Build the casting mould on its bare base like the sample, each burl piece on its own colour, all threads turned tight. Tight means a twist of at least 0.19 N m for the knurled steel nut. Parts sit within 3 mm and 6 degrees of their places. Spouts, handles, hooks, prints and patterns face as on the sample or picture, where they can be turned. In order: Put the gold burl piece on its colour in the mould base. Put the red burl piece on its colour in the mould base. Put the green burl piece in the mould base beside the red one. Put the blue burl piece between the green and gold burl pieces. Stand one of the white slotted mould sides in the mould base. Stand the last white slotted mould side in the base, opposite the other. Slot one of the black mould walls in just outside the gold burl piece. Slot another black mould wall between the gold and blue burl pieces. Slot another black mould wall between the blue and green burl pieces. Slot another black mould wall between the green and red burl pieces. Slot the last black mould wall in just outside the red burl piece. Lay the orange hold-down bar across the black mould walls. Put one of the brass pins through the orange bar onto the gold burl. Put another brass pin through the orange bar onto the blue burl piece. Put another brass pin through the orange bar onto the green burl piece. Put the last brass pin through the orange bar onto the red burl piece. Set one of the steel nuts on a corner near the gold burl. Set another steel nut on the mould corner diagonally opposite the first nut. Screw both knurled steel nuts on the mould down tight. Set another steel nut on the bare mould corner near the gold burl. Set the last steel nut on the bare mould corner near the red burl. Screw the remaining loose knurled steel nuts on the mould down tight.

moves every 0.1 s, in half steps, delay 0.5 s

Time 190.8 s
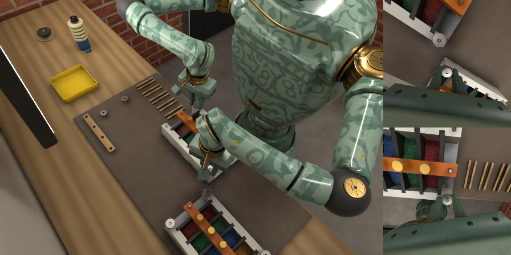C555 R509680396500600499420501561024e458622448 L518682335501600500419501559023e580629300

R500500503501514498500
hold
hold
R500500503502532501500 L500500500502532501500
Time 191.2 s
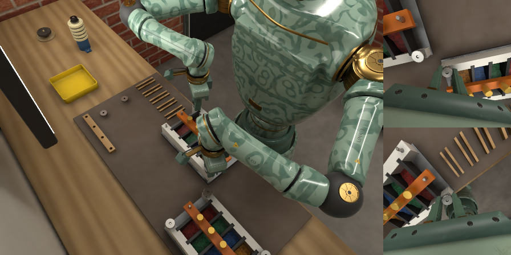C555 R509680396500600499485501599024e458629449 L518682336500600500484500599023e580636301

R500500503502566501500 L502500501502566501500
R502500504502580501500 L502500501499580502500e501530508
R502500504500578500500 L502500501499582502500
R503500503500578500500 L502500501500582500500
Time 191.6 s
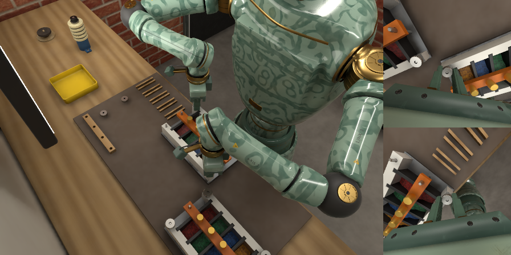C555 R509680396500600499496501600024e459631450 L518682336501600500495500600023e580637301

R503500503500576500500 L502500501500576500500
R503500503501550498500 L502500501500548500500
R500500503501520498500
hold
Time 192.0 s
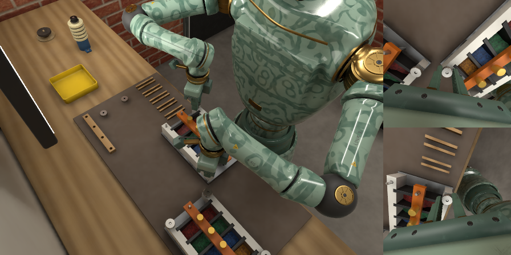C555 R509680396500600499540501592024e459634449 L518682336500600500538500593024e580640302

hold
R502500501502514501500
R502500501502526501500
R502500501500520500500
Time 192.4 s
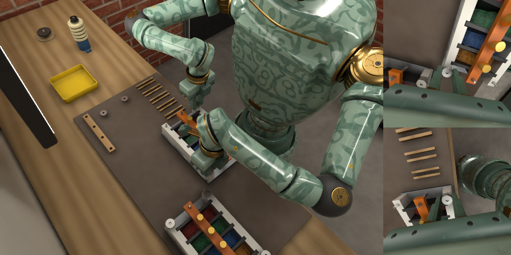C555 R509680396500600499574501567024e461639450 L518682336500600500572500569023e580644304

hold
R502500501500502500500 L499500502500502500500
hold
R502500501500500500513 L502500501500502500513
